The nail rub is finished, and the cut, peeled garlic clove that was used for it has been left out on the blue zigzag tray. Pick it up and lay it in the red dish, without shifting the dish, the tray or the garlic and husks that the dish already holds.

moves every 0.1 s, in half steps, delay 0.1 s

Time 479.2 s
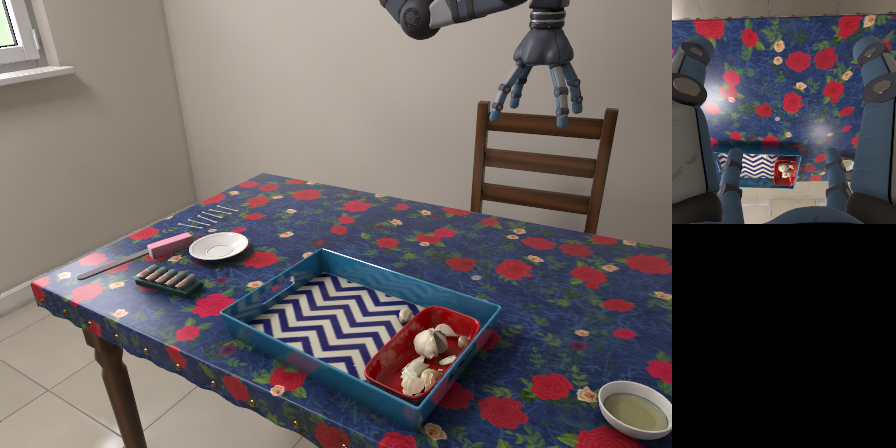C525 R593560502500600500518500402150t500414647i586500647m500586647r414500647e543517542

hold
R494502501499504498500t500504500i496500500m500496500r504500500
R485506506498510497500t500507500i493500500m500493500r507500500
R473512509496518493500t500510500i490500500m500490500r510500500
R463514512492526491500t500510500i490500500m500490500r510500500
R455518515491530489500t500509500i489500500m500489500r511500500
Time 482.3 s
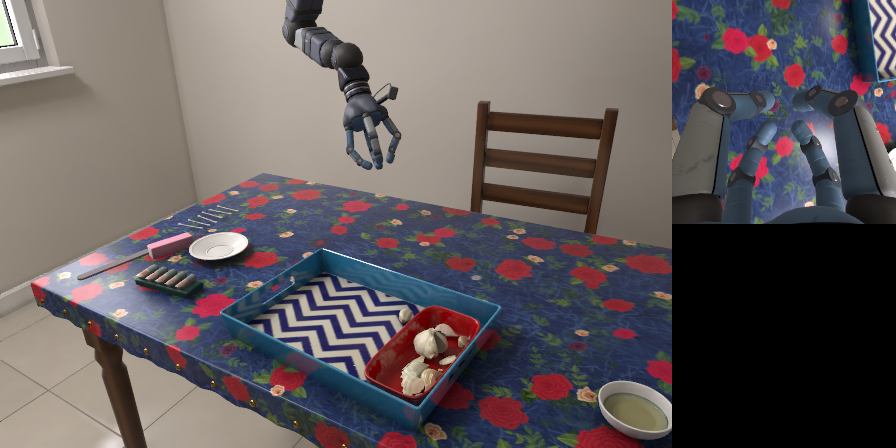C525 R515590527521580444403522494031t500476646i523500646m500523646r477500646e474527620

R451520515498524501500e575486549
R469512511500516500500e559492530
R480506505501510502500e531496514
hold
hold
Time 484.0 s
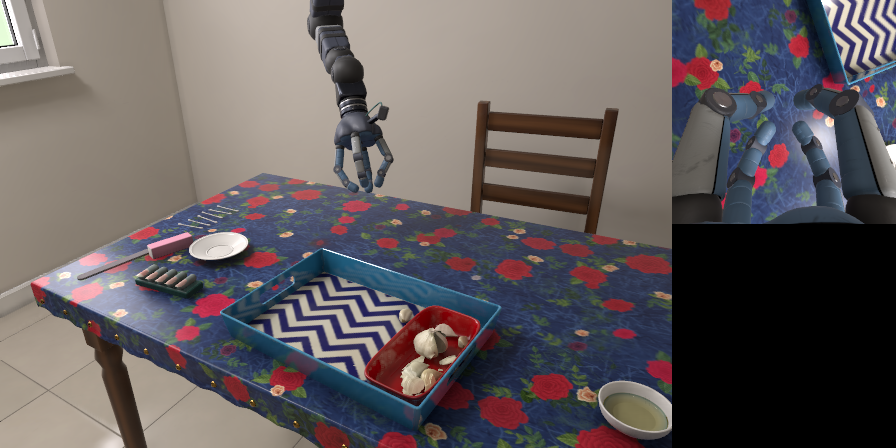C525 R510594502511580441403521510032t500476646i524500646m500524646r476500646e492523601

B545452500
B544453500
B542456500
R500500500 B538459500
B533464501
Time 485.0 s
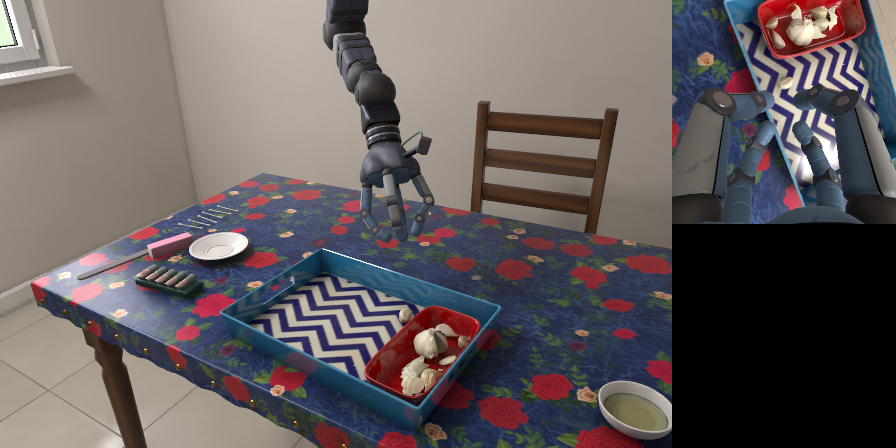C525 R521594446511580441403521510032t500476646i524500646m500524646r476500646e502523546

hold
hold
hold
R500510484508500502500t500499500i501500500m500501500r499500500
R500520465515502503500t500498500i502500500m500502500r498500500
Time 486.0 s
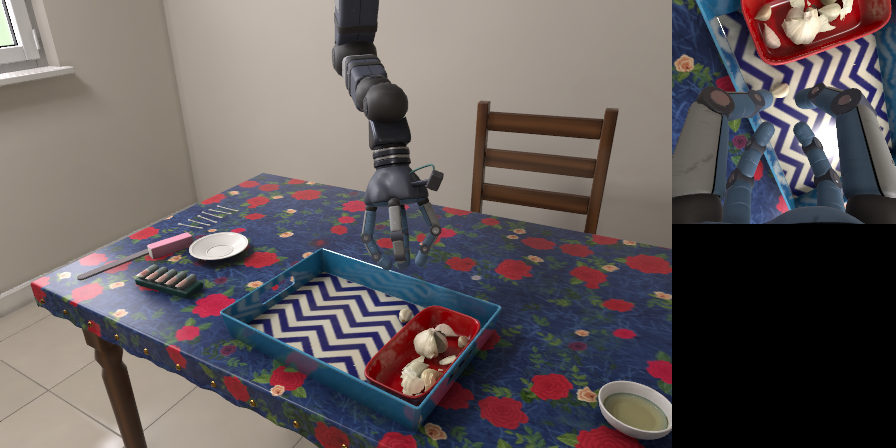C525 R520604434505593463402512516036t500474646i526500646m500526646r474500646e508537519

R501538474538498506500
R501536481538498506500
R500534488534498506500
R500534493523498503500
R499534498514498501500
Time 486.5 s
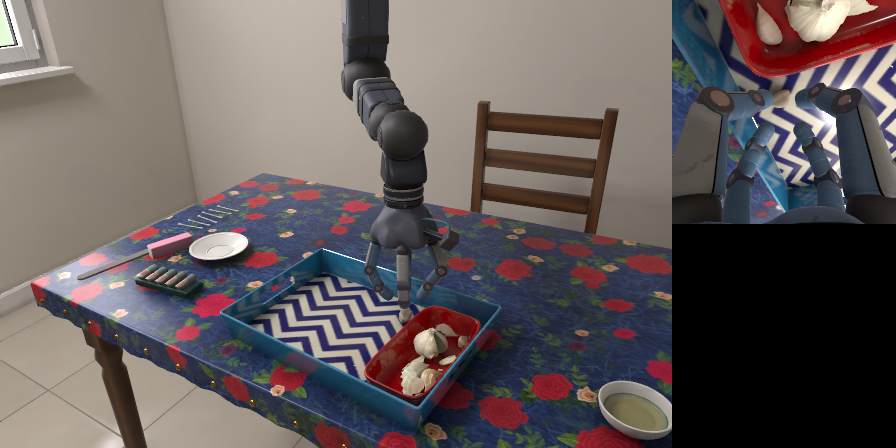C525 R520613429501600493401502517036t500474646i526500646m500526646r474500646e511541499

R498530501
R502522499
R501516502
R500512500
R499508498
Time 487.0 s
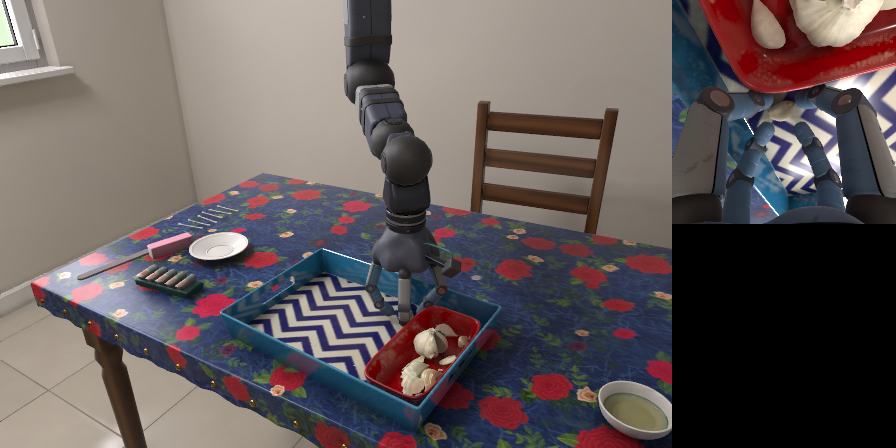C525 R520620429500600500401500516036t500474646i526500646m500526646r474500646e512541493

R500504500
R500502500
hold
hold
hold
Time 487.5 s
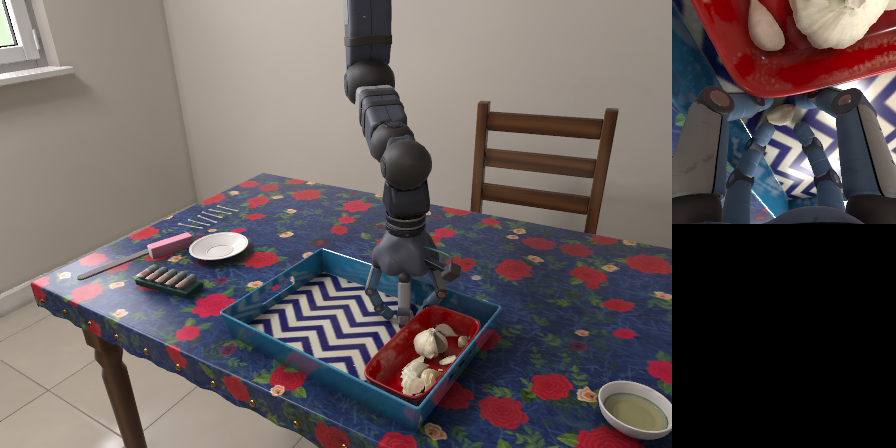C525 R520622429500600500401500516036t500474646i526500646m500526646r474500646e512541493

Rt500503500i497500500m500497500r503500500
R500502500t500505500i495500500m500495500r505500500
hold
Rt500505500i495500500m500495500r505500500
Rt500505500i495500500m500495500r505500500
Rt500505500i495500500m500495500r505500500
Rt500505500i500500499m500495500r501500500
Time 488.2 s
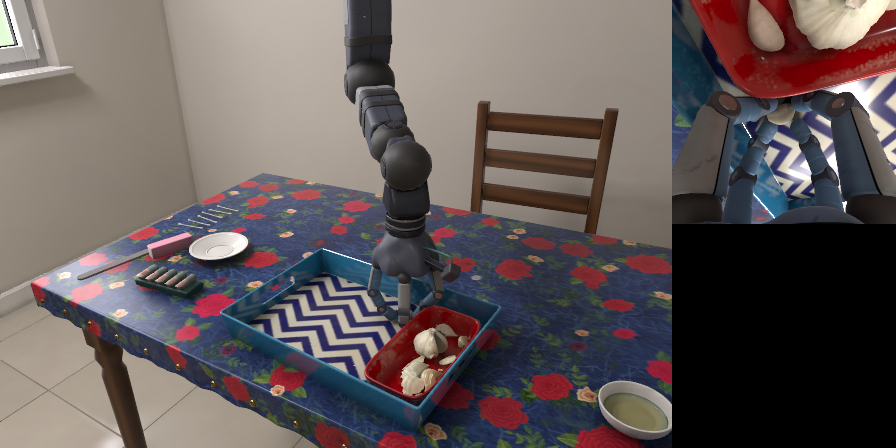C525 R520622429500600500401500516023t500481647i520500647m500520647r479500647e512541493

Rt500505500i500500499m500495500r500500499
Rt500499500m500495500
Rt500501499i499500500m500499499r503500499
Rt500504497i494500498m500495497r508499497
Rm500496498r507500498
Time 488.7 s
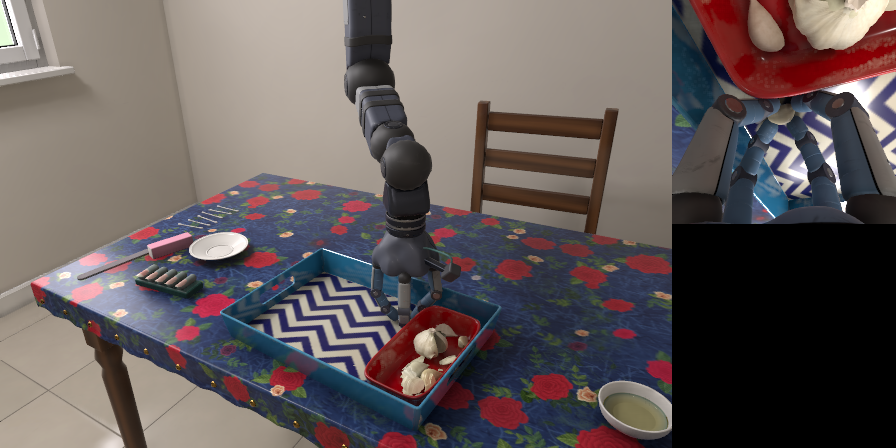C525 R520622429500600500401500516016t500483647i520500647m500515647r479500647e512541493

Rt500505498m500496498r506499498
hold
hold
Ri496499498
hold
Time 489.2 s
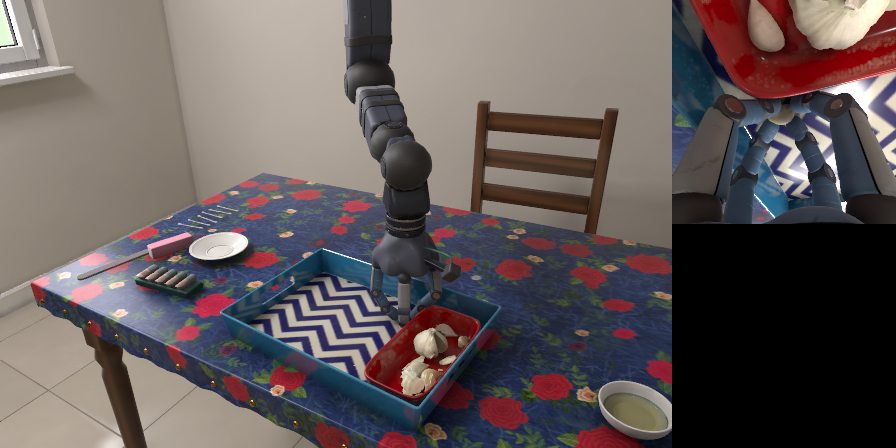C525 R520622429500600500401500516014t500485646i519500646m500515646r481500647e512541493

hold
hold
R500488500
R499476498
R498468492498494501500
R496464486496486500500i499501500r502500499
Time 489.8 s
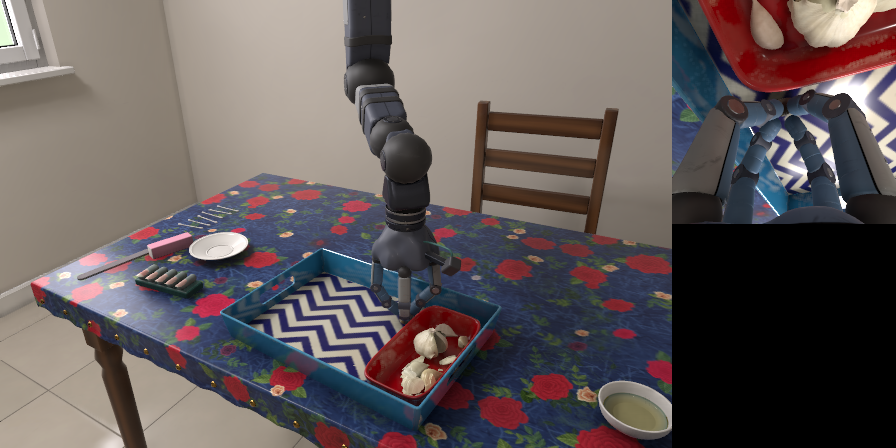C525 R520618428500600499401500515008t500488645i516499645m500512645r485500645e512541493

R497462479491476501500t500498502i503501502m500502502r498500502
R492462470489470502500t500501502i500501502m500499502r501500502
R490466459488468503500i499500502
R490470450488466503500t500504500i496500500m500496500r504500500
R489476446487466505500t500505500i495500500m500495500r506500500e506498466
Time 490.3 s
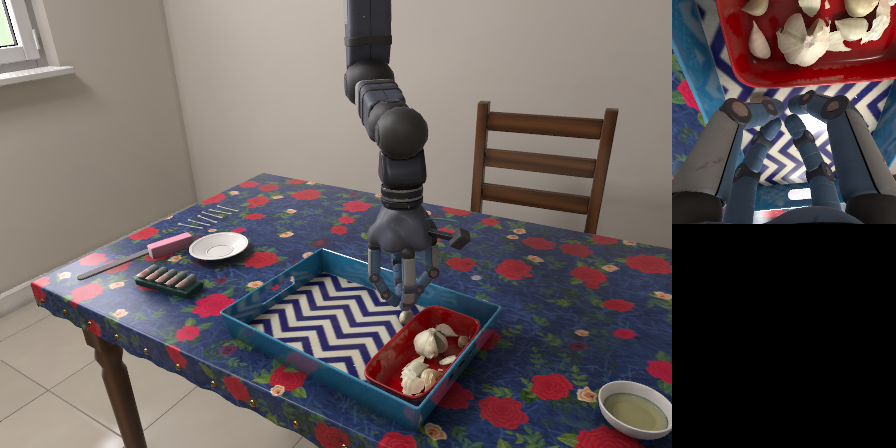C525 R518608420501600490400500490007t500489647i516500647m500511647r486500647e512541493

R489482453490474506500t500505500i495500500m500495500e507498468
R494492478t500505500i495500500m500495500r505500500e508500482
Ri495500500m500495499r507500499e507502492
Ri494500499m500496499
Ri493500499
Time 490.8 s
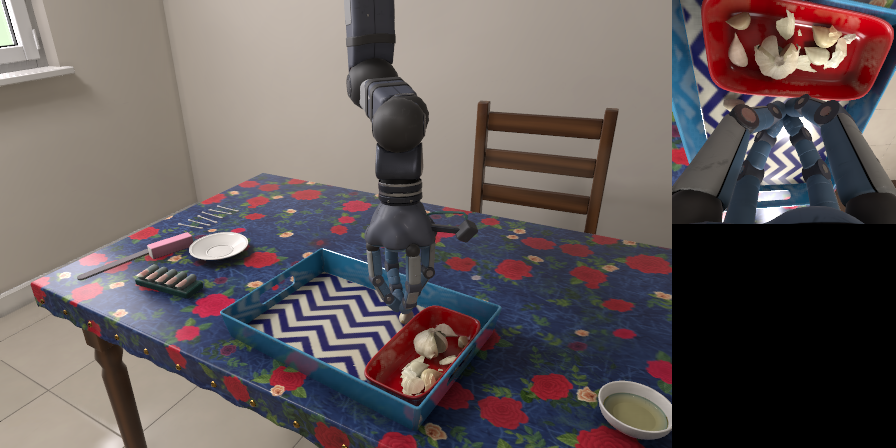C525 R517605412500599485403496475000t500493648i511500648m500508648r490500649e513541488

R499504498500500500500t500505497i495500497m500494497r507500496
R500502500t500507497i492500496m500491496r510500495
hold
hold
R502500508502506499500t500505497i493500497m500492496r509500496
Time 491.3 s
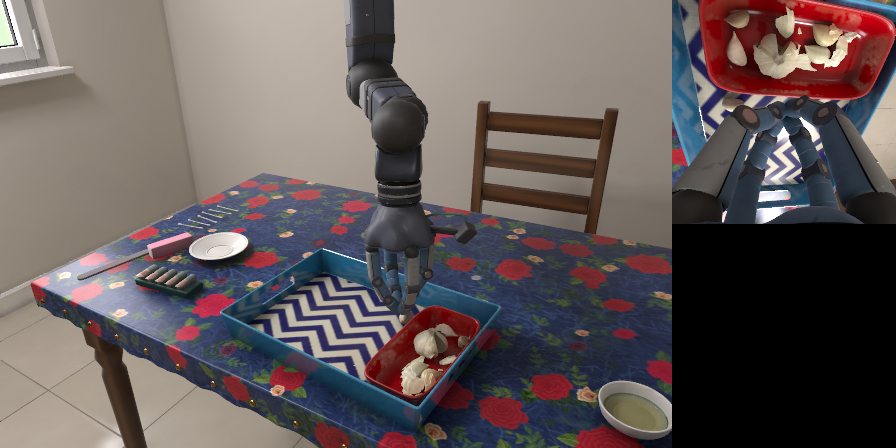C525 R517605412500599485403496475000t500494648i511500648m500507648r490500649e513541488

R503502517505514497500t500497498i500500497m500500497r501500497
R506504526507520496500t500486499i510500499m500512499r490500499
R506504531509524495500t500483500i515500499m500518499r484500498
R508504537511528496500t500484500m500517500r485501499e494502522
R508502537512530497500
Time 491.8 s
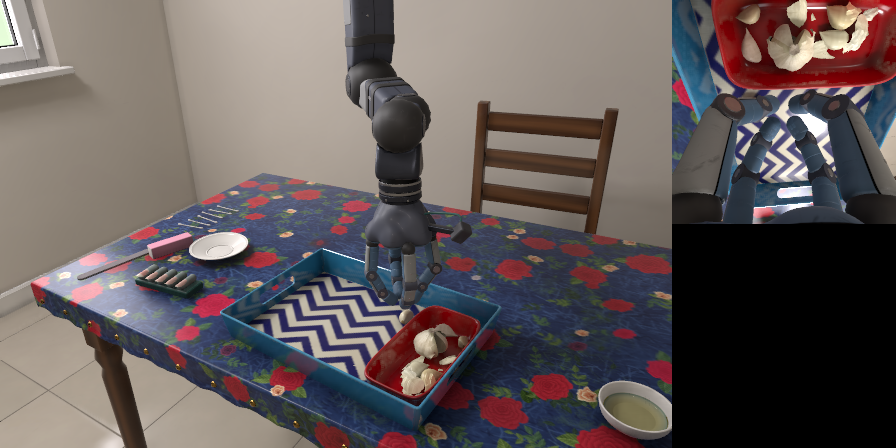C525 R518606419502599490400501492022t500480647i520500646m500518647r481500647e512541490

R505504541512528500500r496500500
R508500533510524501500
R506502526508518502500
R504502519505514501500
R502502511
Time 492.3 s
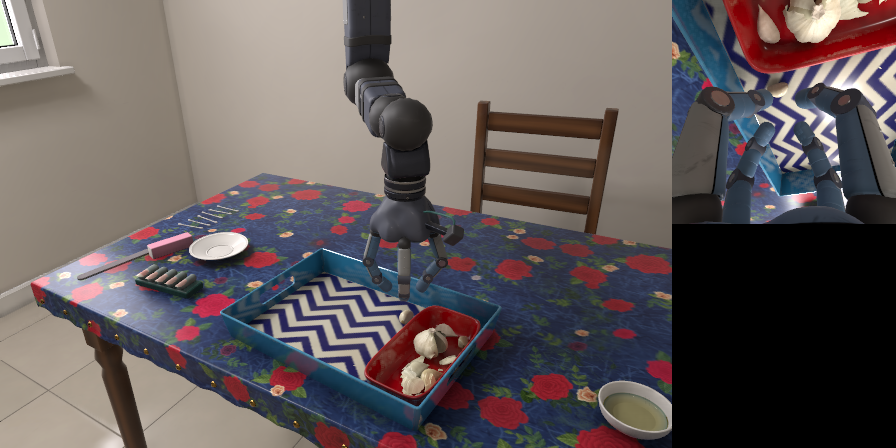C525 R520607428500600499401500514036t500474647i526500647m500526647r474500646e511541494

hold
hold
hold
R503516501
R504534500500502500500
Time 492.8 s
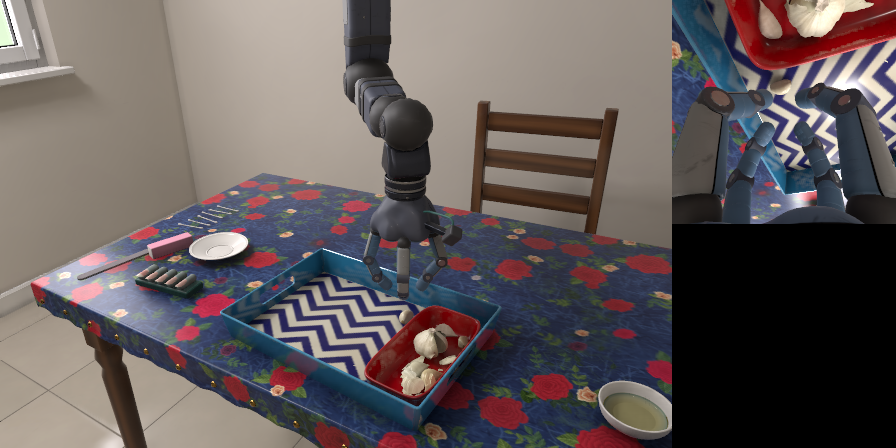C525 R520607429500600500401500516036t500474647i526500647m500526647r474500646e511541495

R503546501
R502548499
R501540502500500500500
R500530500
R498520501
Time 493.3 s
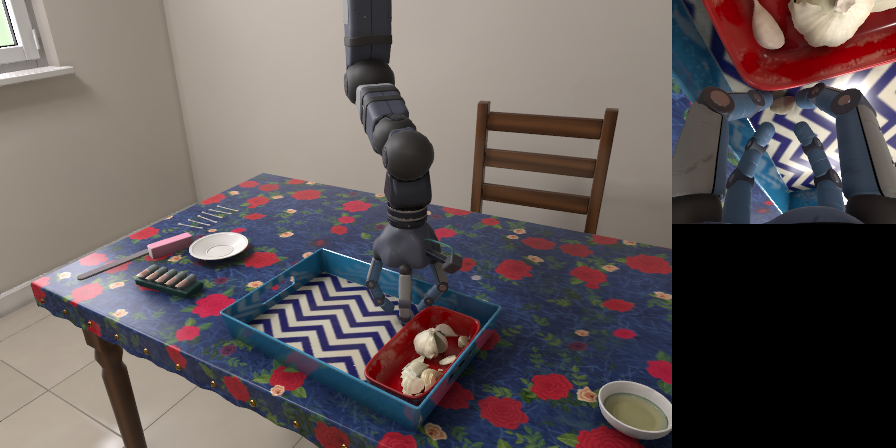C525 R521619429500600500401500517036t500474647i526500647m500526647r474500646e512541493

R500512500
R500506500
R500504500
hold
hold
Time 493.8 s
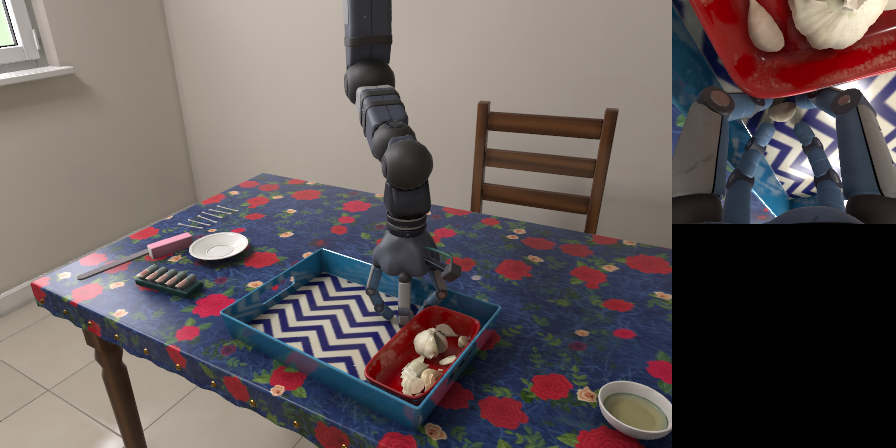C525 R520622429500600500401500517036t500474647i526500647m500526647r474500646e512541493

hold
R500502500t500504500i496500500m500496500r503500500
Rt500505500i495500500m500495500r504500500
Rt500505500i495500500m500495500r505500500
Rt500505500i494500500m500494500r505500500
Rt500505500i494500500m500494500r505500500
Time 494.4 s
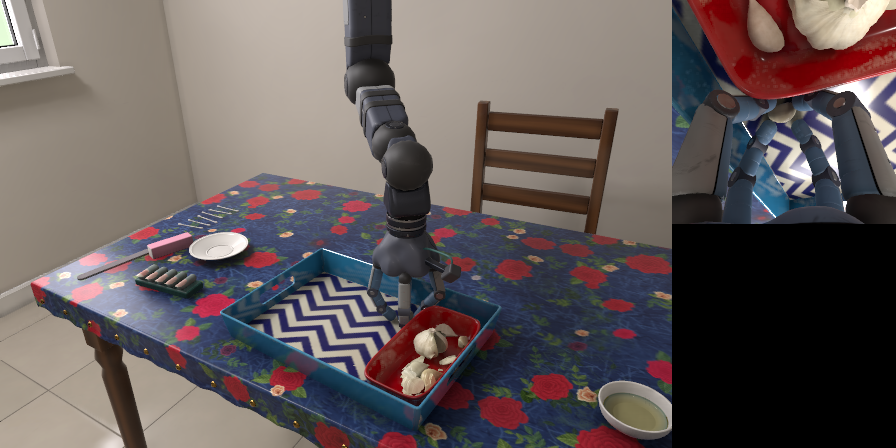C525 R520622429500600500401500517027t500479647i522500647m500522647r478500646e512541493

Rt500505500i494500500m500494500r505500500
Rt500505500i499500500m500494500r500499500
Rt500505500i500500499m500494500
Rt500505500m500494500
Rt500502499i493500498m500496498r506500498
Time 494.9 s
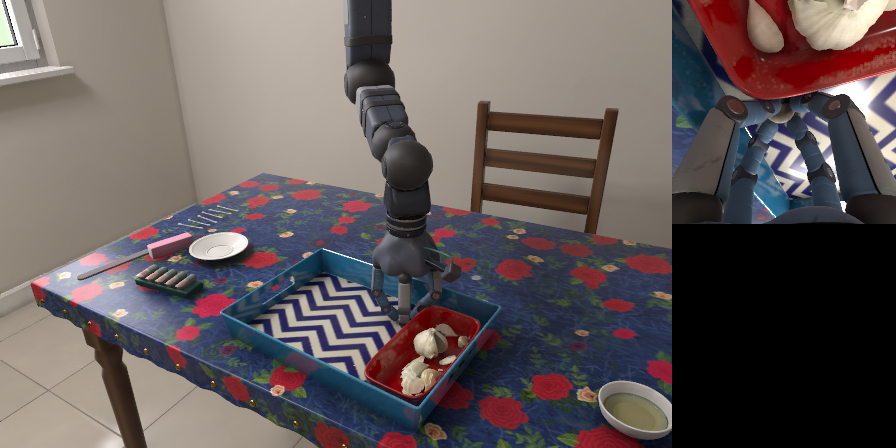C525 R520622429500600500401500517014t500485647i519500647m500515648r479500647e512541493

Rt500503497i492500497m500494496r508500497
hold
Ri494500498r506500498
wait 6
R500500500
R500496500t500502499m499496498
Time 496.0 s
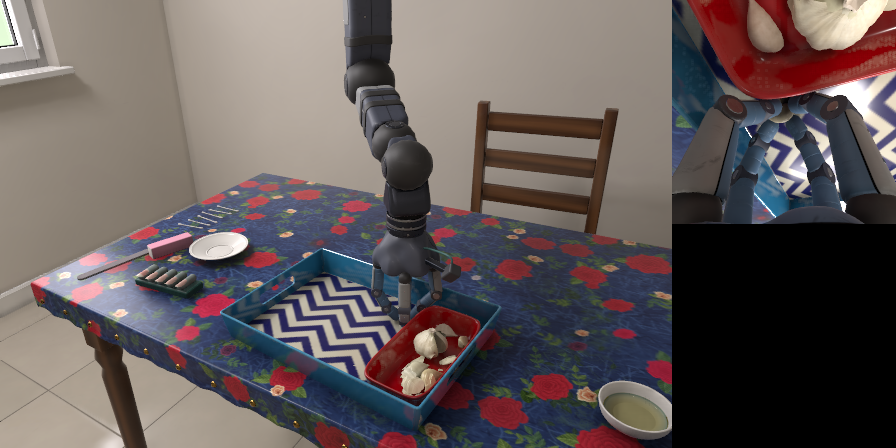C525 R520622429500600500401500517012t500486646i517500647m500514646r481500647e512541493

R500492500
R501490502
R500488500i498501499r503500499
R500488500i498500499m501498499r502500499
R500492500t500501500
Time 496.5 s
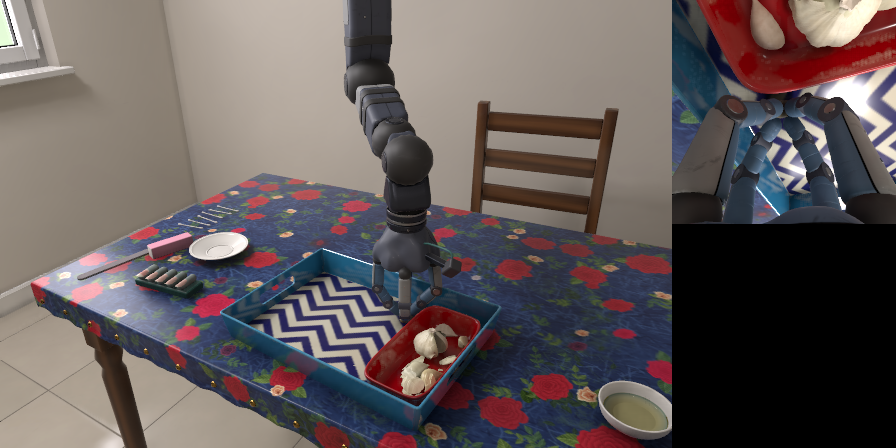C525 R520619429500600500401500517007t500487645i512500645m499510645r486500645e512541493

hold
Rt500500502i500500502m500501502r500500502
Rt500502502i498500502m500499502r501500502
Rt500503501
Rt500505500i495500500m500496500r504500500
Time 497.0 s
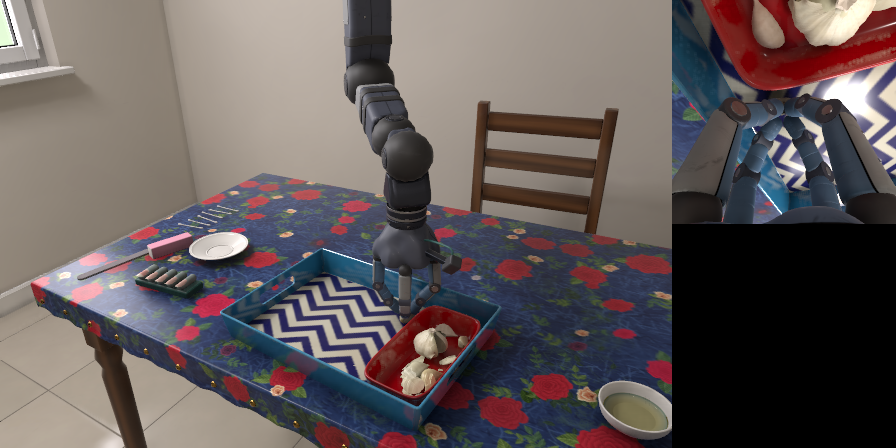C525 R520618429500600500401500517006t500489647i512500647m500510646r486500647e512541494

Rt500506500i494500500m500495500r505500500
Rt500498500i501500499m500502500r501500500
R500498500t500493499i505500498m500506499r497500499
R500494500t500490499i509500498m500510499r493500499
Rt500489500i511500500m500512500r490500500
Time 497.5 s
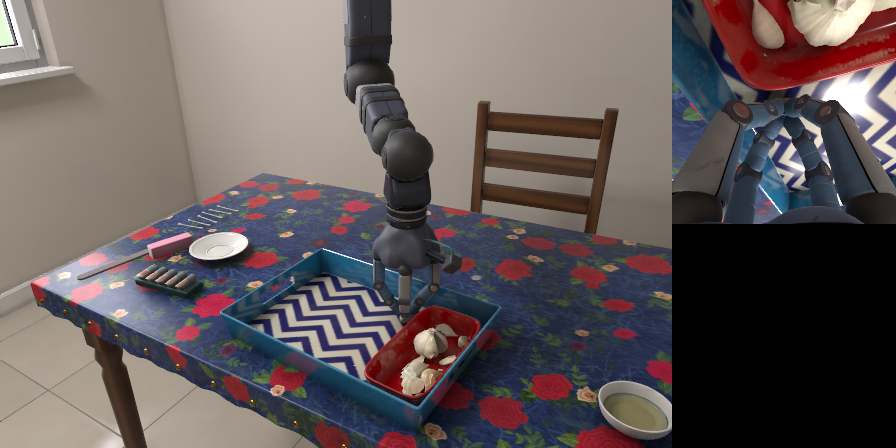C525 R520618429500600500401500517008t500487647i512500646m500511646r488500646e512541494

Rt500489500i512500500m500513500r488500500
Rt500492500
Rr494500500
hold
hold
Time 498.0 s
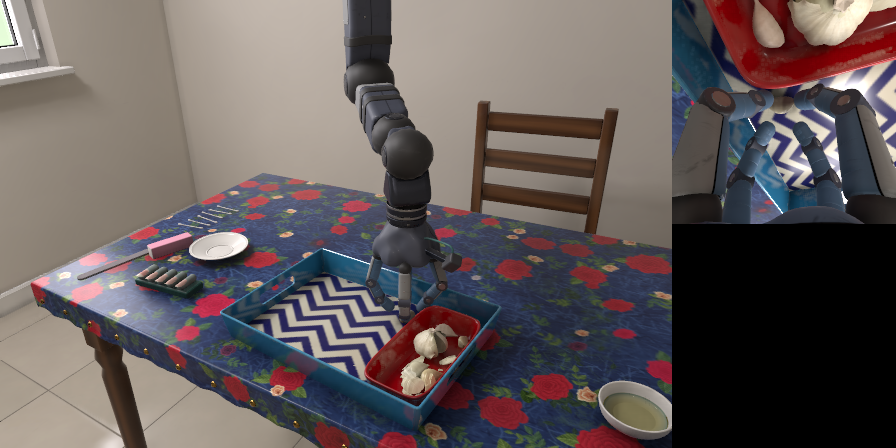C525 R520618429500600500401500517035t500475647i525500646m500525646r475500646e511541494

hold
R501508502t500502500i499500501m500499501r501500501
R502514503t500503499i498500499m500497499r503500499
R501516502t500504498i496500498m500495498r505500498
R500514500t500501500i499500500m500499500r502500500
R500510500t500499501r499500501
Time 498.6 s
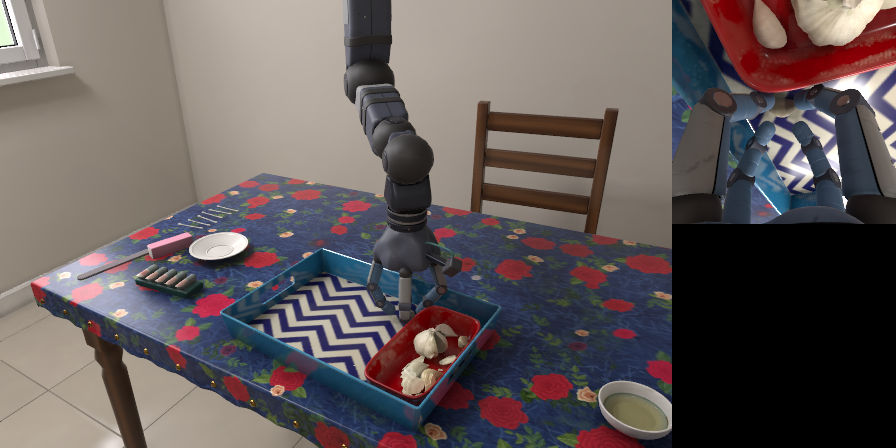C525 R521620429500600500401500517031t500477646i523500646m500524646r477500646e512541494

R500506500
R500504500r499500500
hold
R502502499
hold
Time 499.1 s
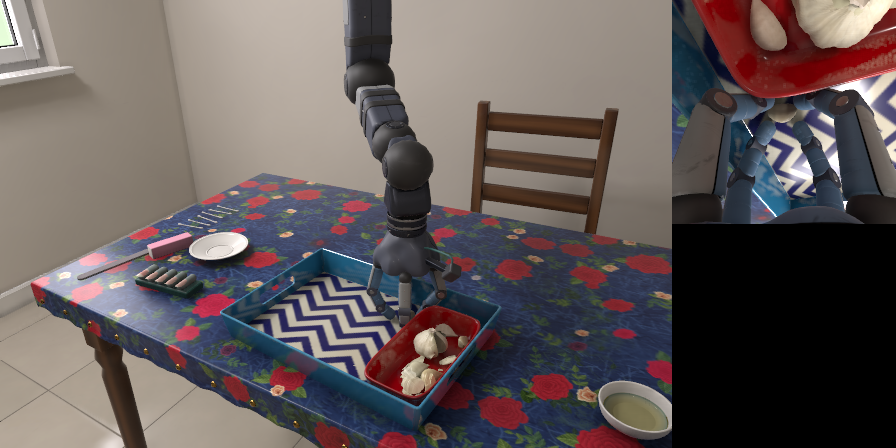C525 R521622429500600500401500517032t500476647i524500646m500524647r476500646e512541493

R500500500
hold
Rt500502500i499500500m500498500r501500500
Rt500506500i495500500m500495500r504500500
hold
Rt500506500i495500500m500495500r505500500
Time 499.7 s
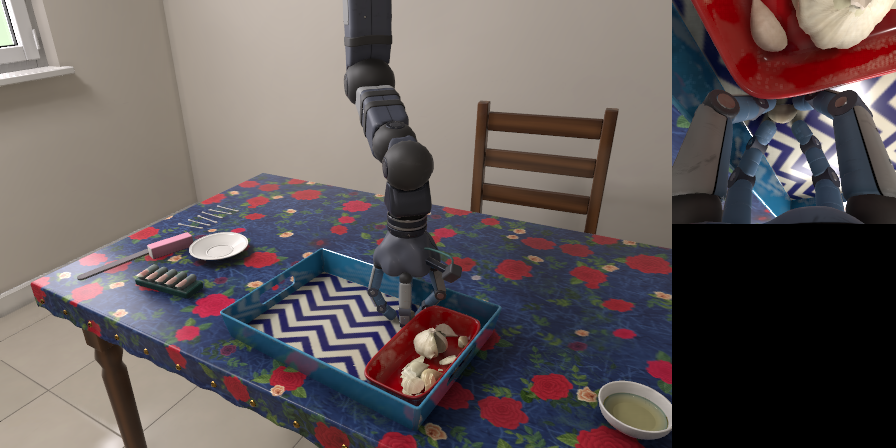C525 R521622429500600500401500517026t500479647i522500647m500522647r478500646e512541493

Rt500506500i495500500m500495500r505500500
Rt500506500i495500500m500495500r505500500
Rt500504500i495500500m500495500r502500500
Rt500503498i497500498m500497498r503500498
Ri498500498
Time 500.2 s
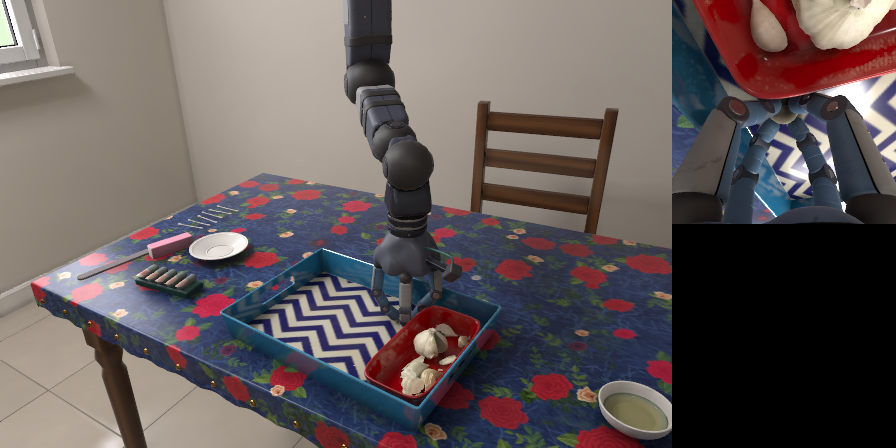C525 R521622429500600500401500517016t500485648i517500647m500517648r481500647e512541493

hold
Rt500502499
hold
hold
R500498500
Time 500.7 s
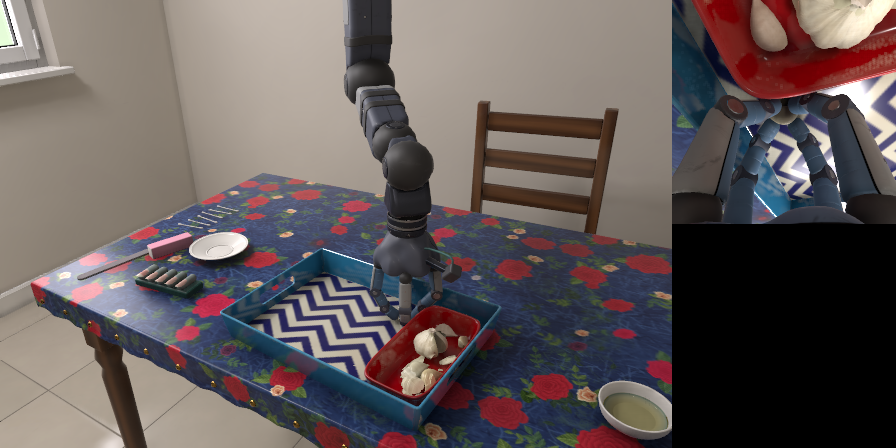C525 R521622429500600500401500517017t500485647i517500646m500518646r482500646e512541493

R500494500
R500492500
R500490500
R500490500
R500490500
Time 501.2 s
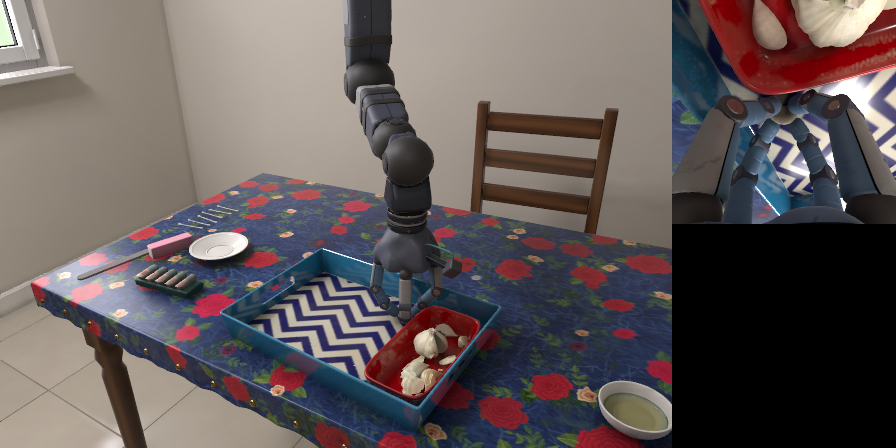C525 R521620429500600500401500517017t500485647i517500646m500518646r482500646e512541494

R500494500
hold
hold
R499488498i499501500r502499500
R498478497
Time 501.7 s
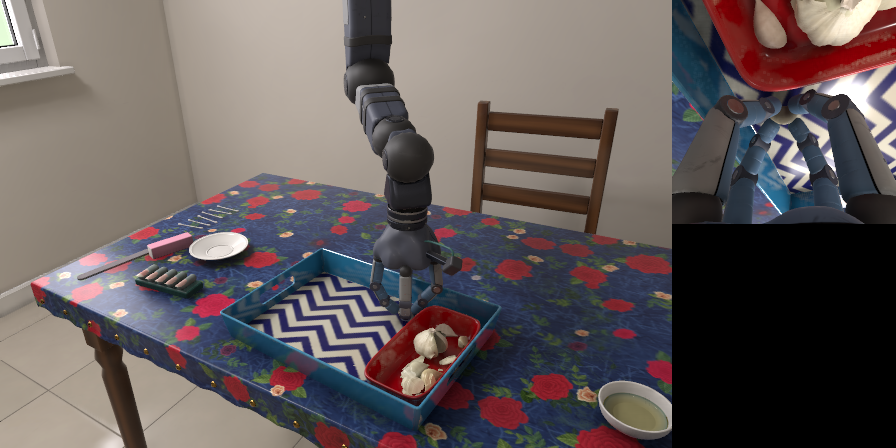C525 R521619429500600500401500517017t500485647i517500646m500518646r482500646e511541494

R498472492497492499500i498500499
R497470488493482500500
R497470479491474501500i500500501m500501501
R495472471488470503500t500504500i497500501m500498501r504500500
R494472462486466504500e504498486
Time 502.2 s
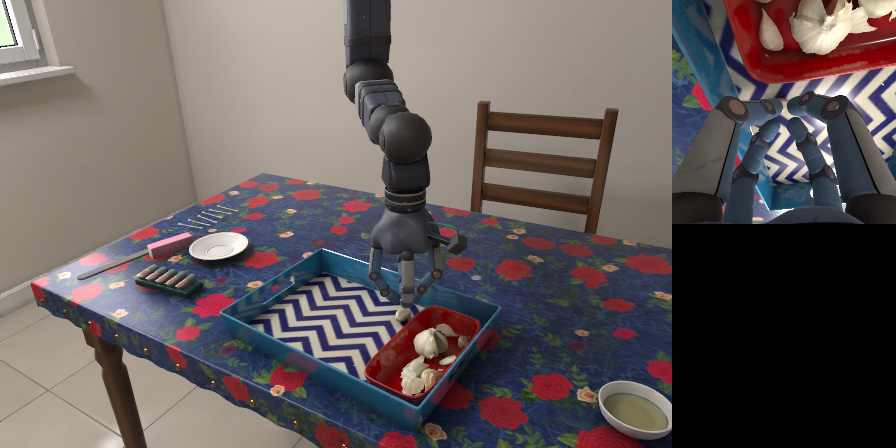C525 R520611425501600495400501502013t500487646i516500646m500516646r484500646e511541495

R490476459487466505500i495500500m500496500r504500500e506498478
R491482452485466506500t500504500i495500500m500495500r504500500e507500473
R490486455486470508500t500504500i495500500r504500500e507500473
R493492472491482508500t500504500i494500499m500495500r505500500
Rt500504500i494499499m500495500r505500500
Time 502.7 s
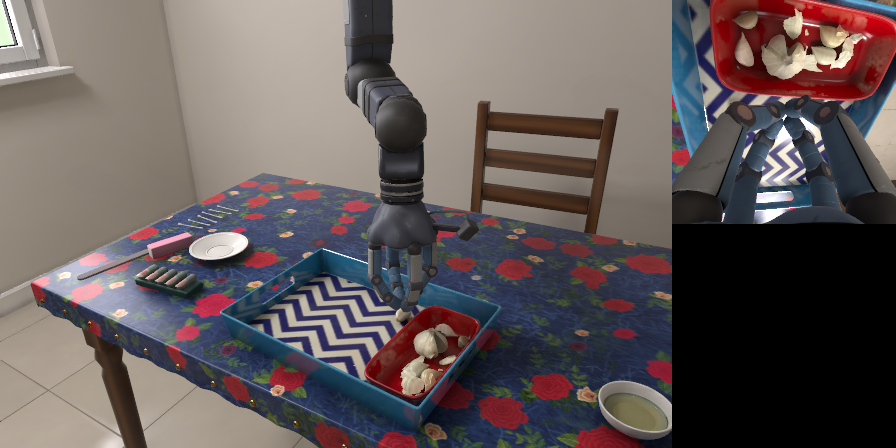C525 R518605413500598483404495473003t500492647i511501647m500511647r488500647e512541491

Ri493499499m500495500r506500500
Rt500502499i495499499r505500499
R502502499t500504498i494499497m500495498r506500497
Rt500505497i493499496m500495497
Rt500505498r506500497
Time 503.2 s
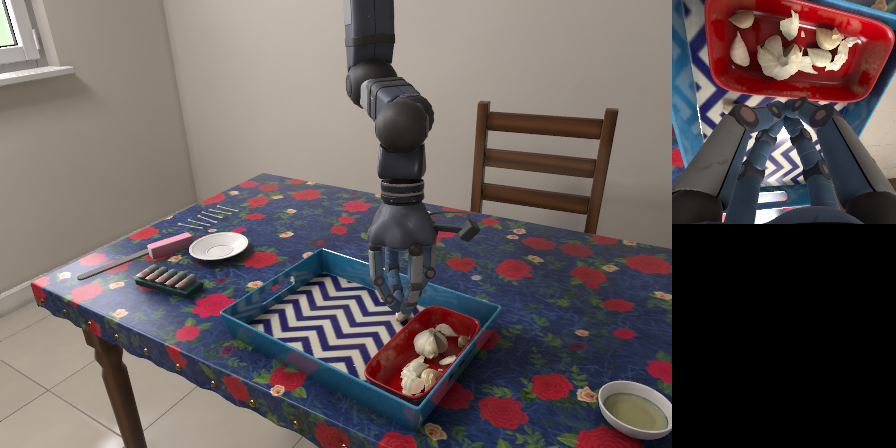C525 R518605413499598482404494472001t500493648i510500649m500509648r490500648e513541489

hold
R501500513502506499500t500501499i497500498m500499498r502500498
R504502530504512495500t500490500i507500499m500508500r493500499
R506504545508520493500t500480501i515500499m500515500r486500499
R507506552512528493500t500485499i515499499m500515500r486500499e492500535
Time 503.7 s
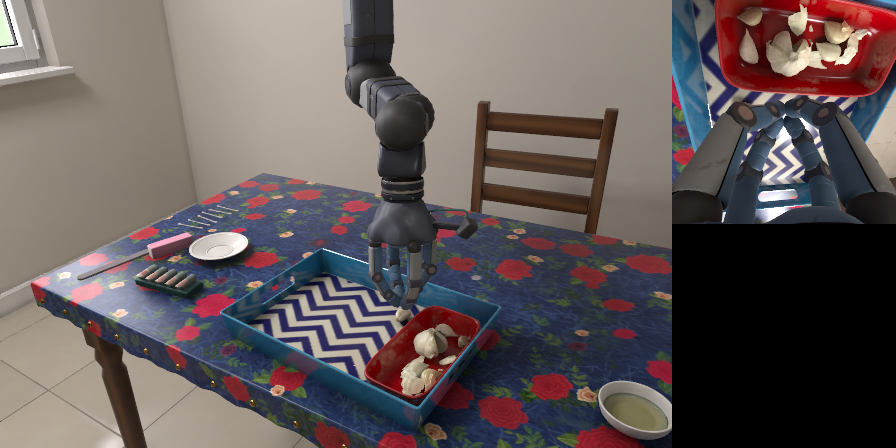C525 R518606417500599484403496478007t500489648i512501647m500512647r487500647e512541491

R508506549514532492500t500489499e493498532
R505506544514536496500r494500500e497500523
R504504530512534497500
R500504521512530500500
R505504509510524501500
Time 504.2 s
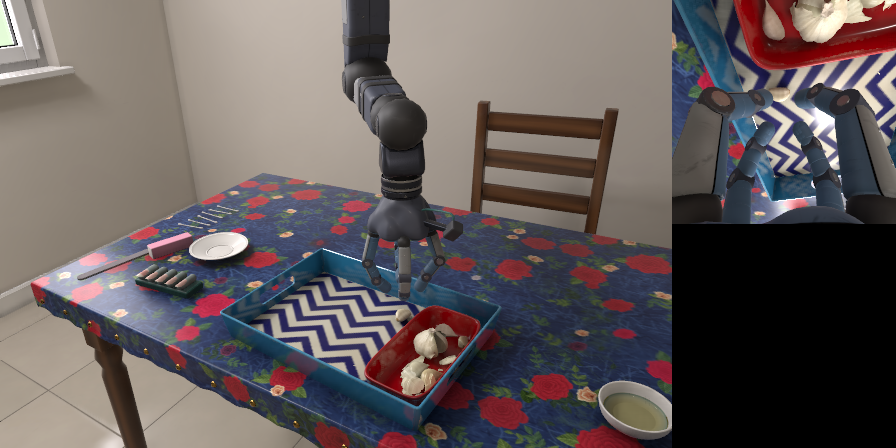C525 R519608429501600496400501508035t500474647i525500647m500525647r474500647e511541498

R502504503507518500500
R500502500503510501500
hold
hold
hold
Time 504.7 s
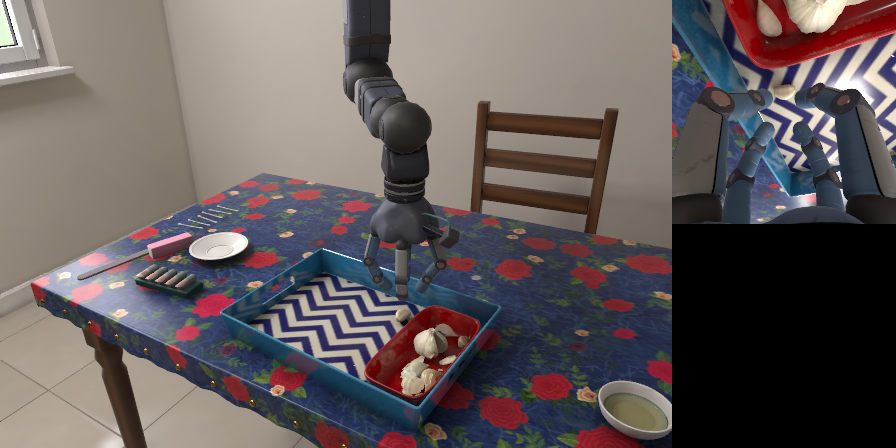C525 R520608430500600500402500519035t500474647i526500647m500525647r474500647e511541496

R499516503
R497534502500498500500
R497544502
R500546500500498500500
R500538500
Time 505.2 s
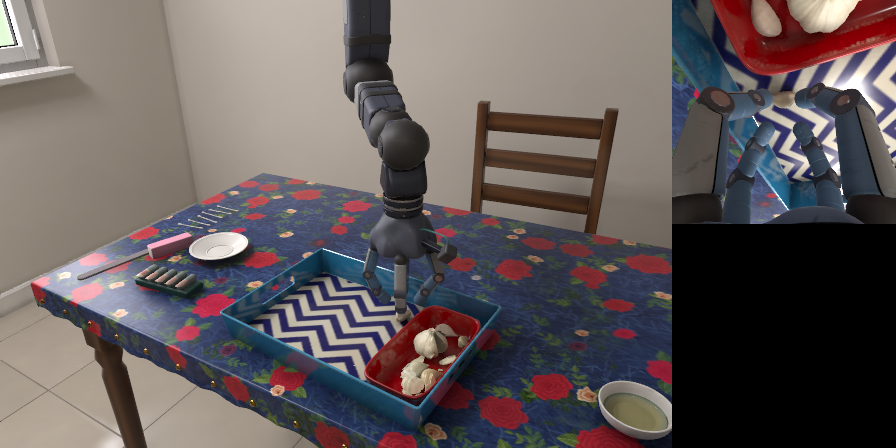C525 R519616430500600500402500518035t500474647i526500647m500525647r474500647e511541496

R500526500
R500516500
R500512500
hold
R500504500
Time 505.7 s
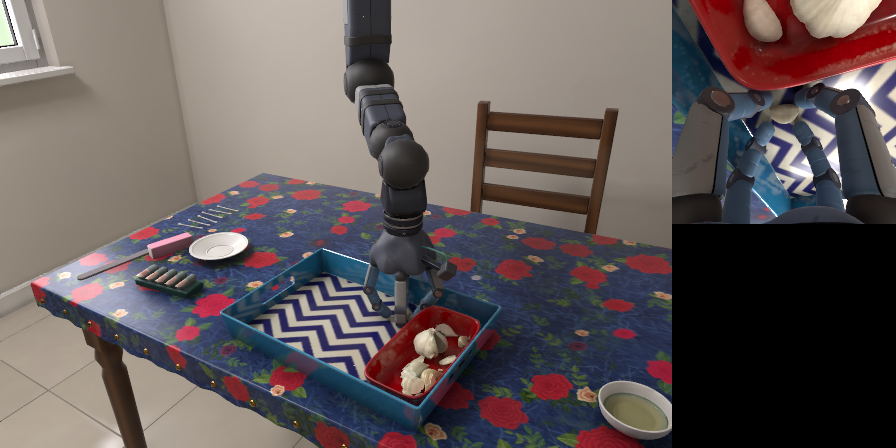C525 R519622430500600500402500518035t500474647i526500647m500525647r474500647e511541494

hold
hold
hold
hold
Rm501501500
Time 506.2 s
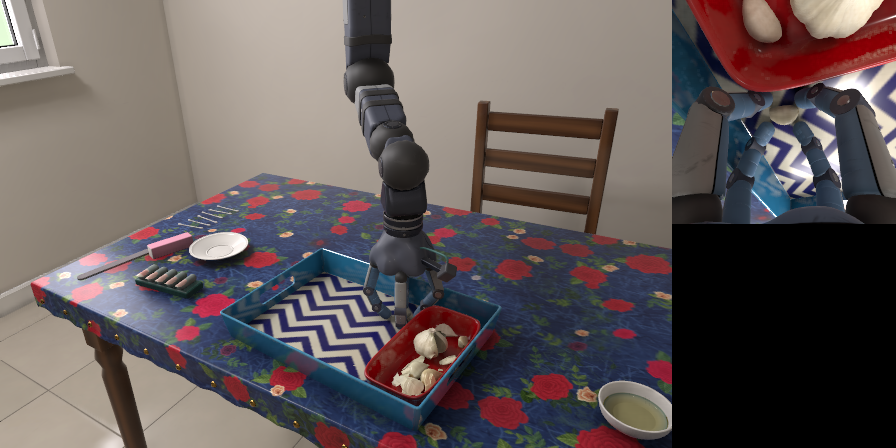C525 R519622430500600500402500518035t500474647i525500647m500525647r474500647e511541494

hold
Rt500503500i498500500m501498500r502500500
Rt500506500i494500500m500494500r505500500
Rr505500500
Rt500506500i494500500m500494500r506500500
Rt500506500i494500500m500494500r506500500
Rt500506500i494500500m500494500r506500500
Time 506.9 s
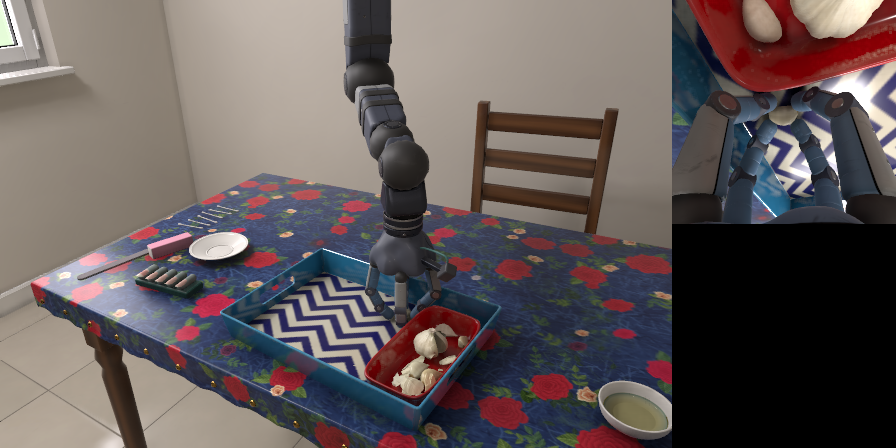C525 R519622430500600500402500518024t500480647i520500647m500520647r479500647e511541494

Rt500506500i494500500m500494500r501500500
Rt500502498i496500498m500497498r504500498
Rt500503498i495500497m500496497r505499497
Rm500496497r506499497
Ri496501498
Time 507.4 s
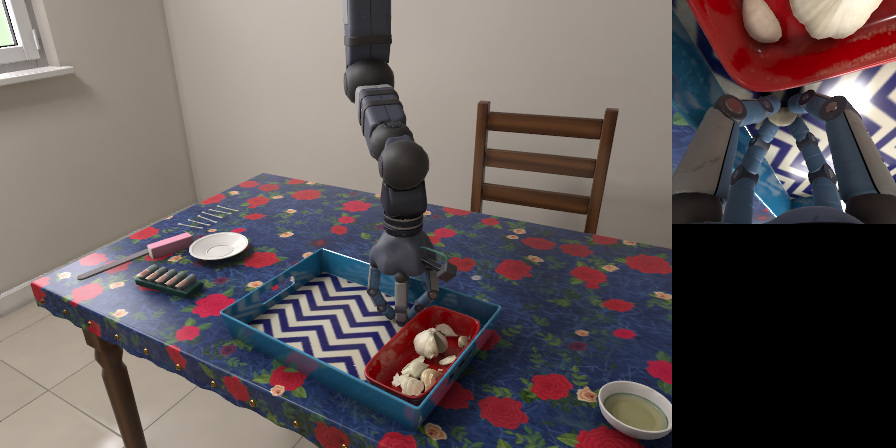C525 R519622430500600500402500518017t500483647i517500647m500517647r481500647e511541494

hold
hold
R500496500
R500492500
R499484498
